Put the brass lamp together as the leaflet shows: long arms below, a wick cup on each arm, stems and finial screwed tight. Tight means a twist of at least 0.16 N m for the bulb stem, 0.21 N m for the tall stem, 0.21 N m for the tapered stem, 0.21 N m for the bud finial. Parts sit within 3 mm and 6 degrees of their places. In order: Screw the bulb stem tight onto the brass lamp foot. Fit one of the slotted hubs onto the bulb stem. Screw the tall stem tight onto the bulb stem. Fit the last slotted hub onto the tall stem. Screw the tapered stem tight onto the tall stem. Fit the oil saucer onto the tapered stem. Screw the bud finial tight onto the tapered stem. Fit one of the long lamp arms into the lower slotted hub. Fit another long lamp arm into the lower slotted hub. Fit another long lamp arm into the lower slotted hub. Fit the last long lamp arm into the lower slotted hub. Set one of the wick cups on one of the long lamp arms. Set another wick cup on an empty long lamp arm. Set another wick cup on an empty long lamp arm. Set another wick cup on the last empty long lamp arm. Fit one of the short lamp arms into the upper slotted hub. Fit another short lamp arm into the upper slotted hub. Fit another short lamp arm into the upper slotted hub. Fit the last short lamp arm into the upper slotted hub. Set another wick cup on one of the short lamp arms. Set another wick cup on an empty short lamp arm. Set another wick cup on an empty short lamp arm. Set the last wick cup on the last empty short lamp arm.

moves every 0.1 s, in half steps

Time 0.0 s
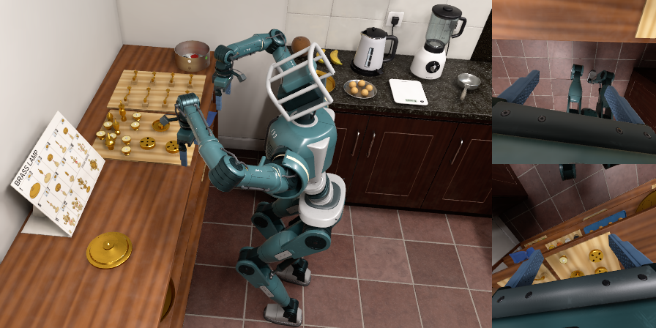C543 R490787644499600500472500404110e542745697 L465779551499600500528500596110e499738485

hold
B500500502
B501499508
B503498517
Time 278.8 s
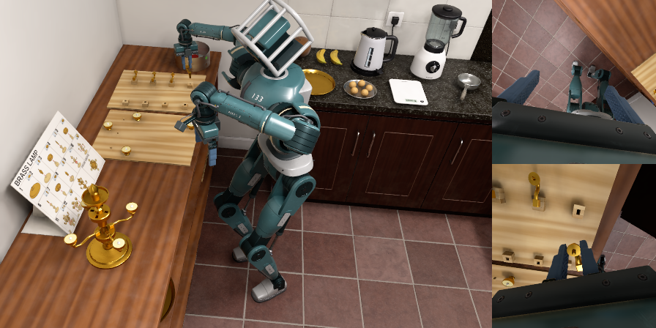C543 R440821760502600495593500536021e508762736 L481749520499600500458500591110e549707492

B501501513
B502501523
B502501532
B503502541
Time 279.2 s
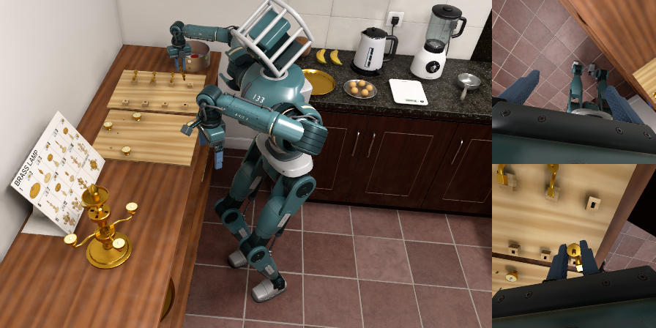C543 R430821753502600495591500542021e500762733 L486749516499600500453500588110e556707492

B504502549
B505502557
B505503564
B505503569
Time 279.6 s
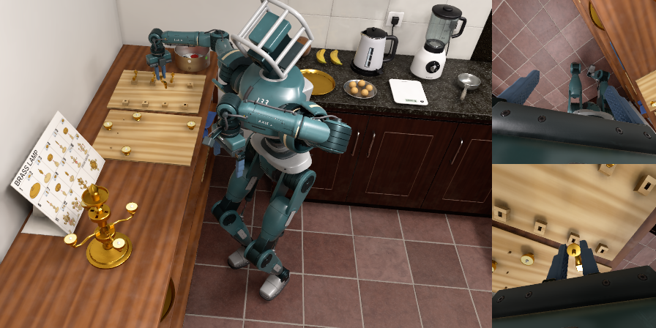C543 R407821731503600495583500556021e480762722 L501749506499600500439500579110e575707494

B505503574
B506504577
B506504580
B506504581
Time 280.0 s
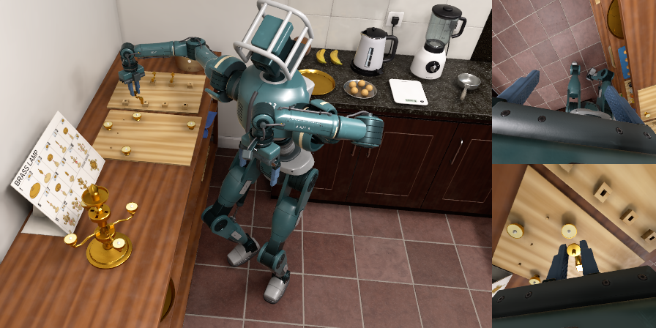C543 R382821694504600496568500573021e455762702 L525749497499600499422500563110e600707502

B506503582
B506503582
B506503580
B506504577
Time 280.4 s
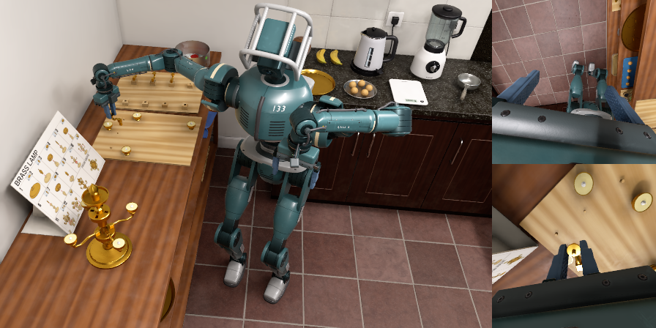C543 R365821649505600497548500588021e434762675 L552749493499600499409500542110e623707516

R502498501 B506504572
B505503567
B504502561
B504502554
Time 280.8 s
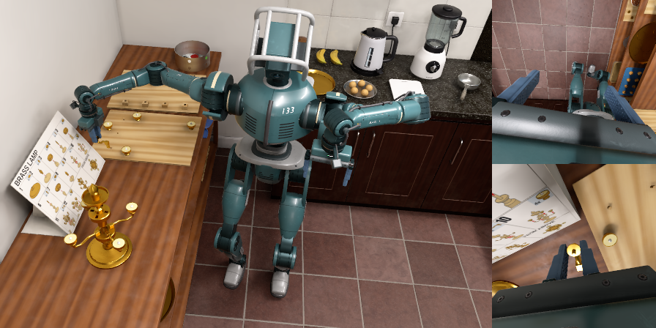C543 R360821610505600499529500596021e422762649 L575749495499600499403500523110e639707532

B504502547
B503502539
B502501530
B502501520
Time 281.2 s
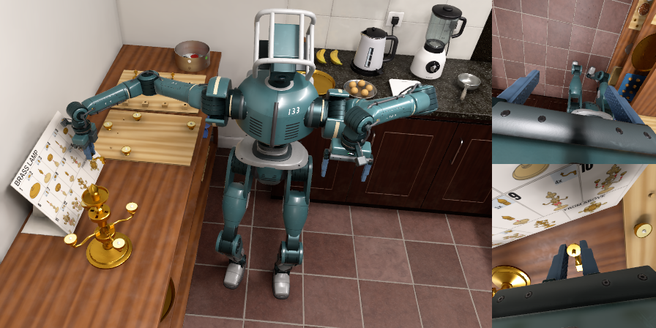C543 R361821587505600499517500599021e417762633 L588749498500600499401500511110e647707543

B501500510
hold
hold
hold
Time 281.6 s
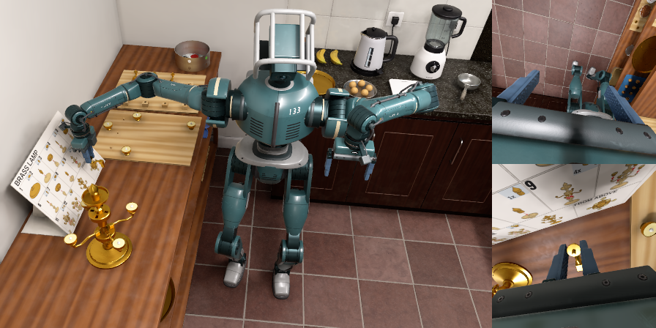C543 R361821583505600499516500599021e417762631 L590749499500600499400500509110e648707545

hold
hold
R522488517
R547474535
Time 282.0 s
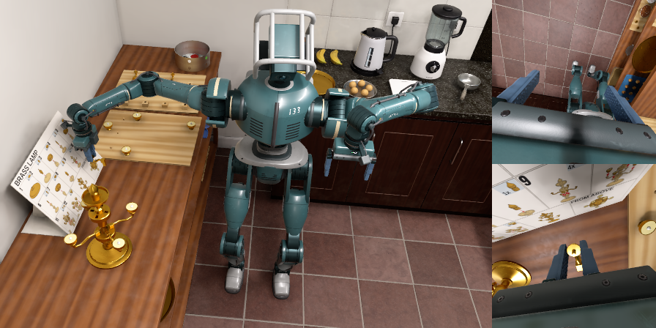C543 R364819586505600499516500599021e418762633 L589749499500600499400500509110e648707545

R580460541500498500500e552502572
R606454531e562504576
R621456509501496498500e557492563
R622460482500492497500e539472541
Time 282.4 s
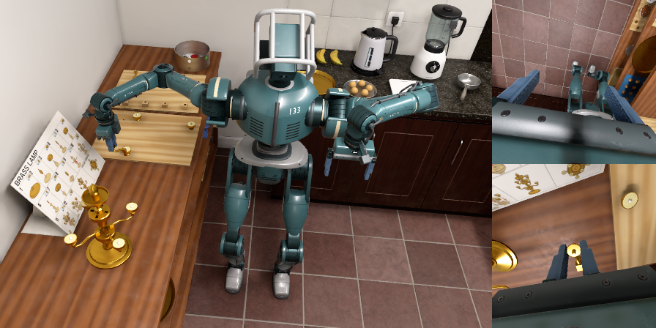C543 R386810590504600500513500599021e430762648 L590749499500600499400500509110e648707545

R619468454500490497500e516474518
R613474432500490497500e492488494
R603480416500488497500e468496469
R592484404500486497500e449494449
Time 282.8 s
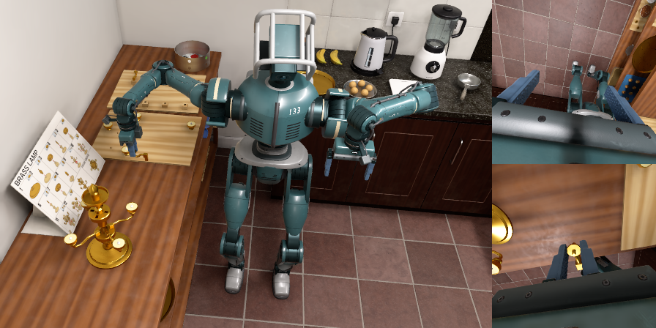C543 R409805575504600500505500600021e430758648 L590749499500600499400500509110e648707545

R582490394500484497500e433494423
R573492387498482499500e426490400
R563492379500482500500e425488379
R556494376500480500500e432484367
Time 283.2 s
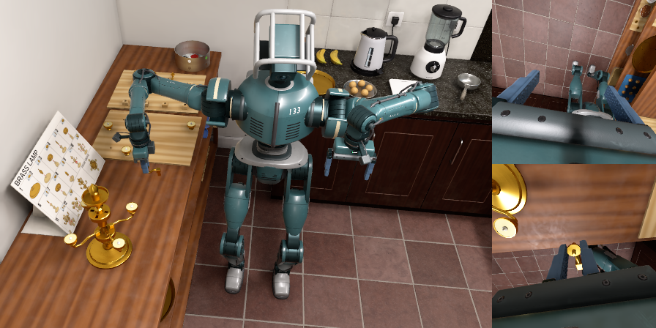C543 R424803550504600501492499600021e414757628 L590749499500600499400500509110e648707545

R546494373498476499500e447480358
R537496373498474499500
R525494369497470500500
R515496366499468502500
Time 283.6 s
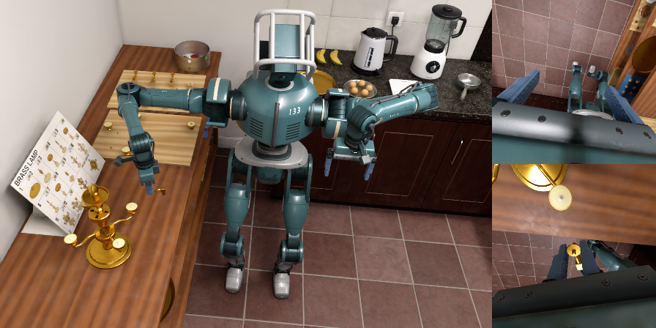C543 R431802523504600502471500596021e406753597 L590749499500600499400500509110e648707545

R502494366499464502500
R489492366497458500500e519484377
R468490370496452502500e527480386
R449486378496446502500e533482398
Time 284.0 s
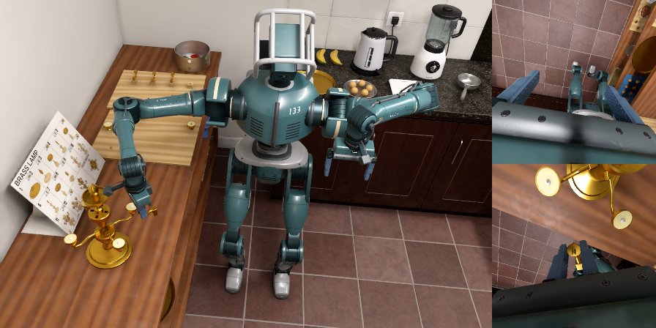C543 R427800495503600503442500582021e409749570 L590749499500600499400500509110e648707545

R428482394496440502500e535486415
R409476412495436503500e536484423
R392474439495434503500
R383472463495436503500
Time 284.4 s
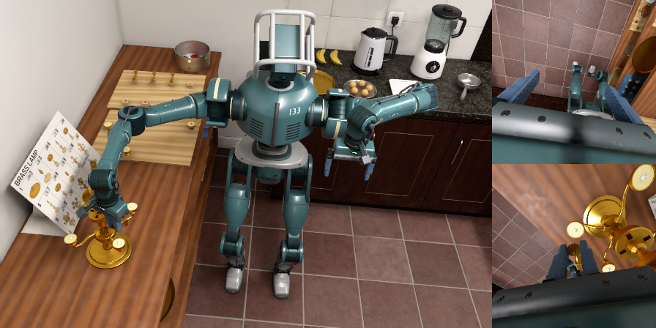C543 R408795478502600501412501547021e417746553 L590749499500600499400500509110e648707545

R381474492498440503500
R387478510498446503500
R411488518498460503500
R438498520499474502500
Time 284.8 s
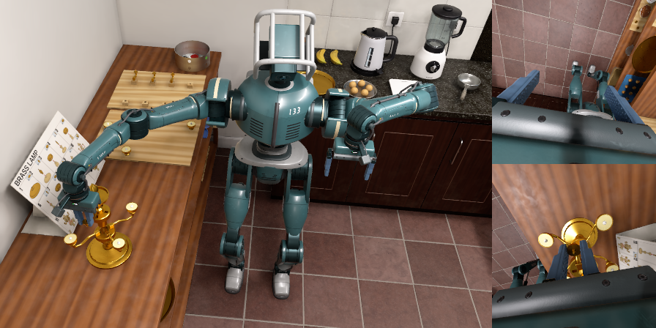C543 R388791480500600500401500514021e421745547 L590749499500600499400500509110e648707545

R467502512
R488502506500496500500
hold
hold
hold
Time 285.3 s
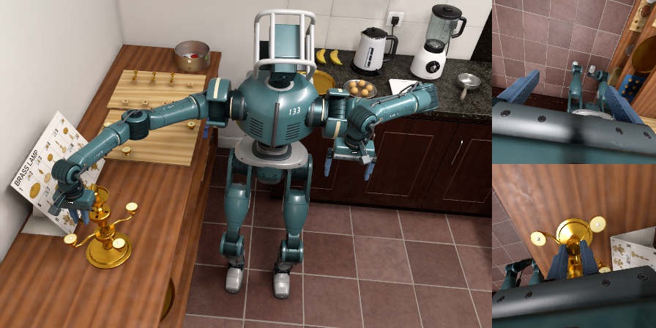C543 R386792481500600500401500511021e421745546 L590749499500600499400500509110e648707545

hold
R497500500
hold
hold
hold
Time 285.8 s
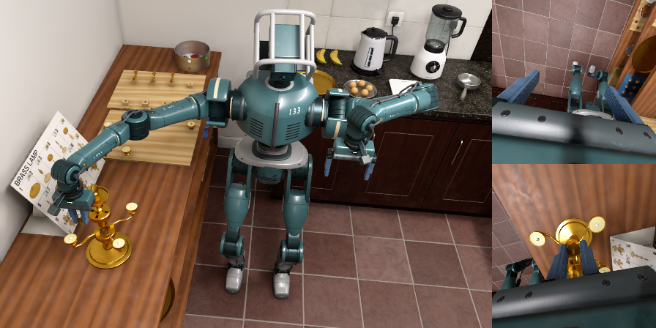C543 R385792481500600500401500511021e422745546 L590749499500600499400500509110e648707545

R514502508503498500500
R527506517504498501500
R529506518504498501500
R522504515504500498500
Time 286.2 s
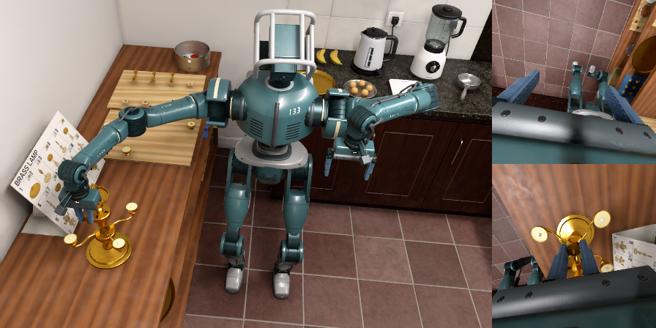C543 R389793483499600502400499509021e418746552 L590749499500600499400500509110e648707545

R512508507
R506512502501500498500
R502514501
R500514500
